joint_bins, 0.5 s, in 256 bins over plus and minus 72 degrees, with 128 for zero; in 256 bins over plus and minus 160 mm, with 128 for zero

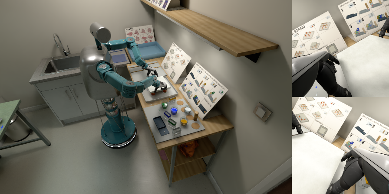R joints 98 69 -112 114 56 -38 66, 494 -277 974, 0 26 -96, 100 2 0, 66, tips 16 -11 123, 16 98 126, 6 43 74. L joints 95 9 -108 99 45 -67 115, 488 -65 975, 2 -26 -97, -100 -6 0, 65, tips 10 9 122, 15 -98 126, 6 -43 74. Torso joints 353. Base. Camera 116 -1264 1832, 17 73 -66, 96 -28 -6

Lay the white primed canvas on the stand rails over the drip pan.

130 132 128 126 135 130 119 161 127 127 127 128 128 128 128 128 128 129 134 128 134 127 127 129 159 129 128 127 129 129 128 128 128 128 128 128 128 128
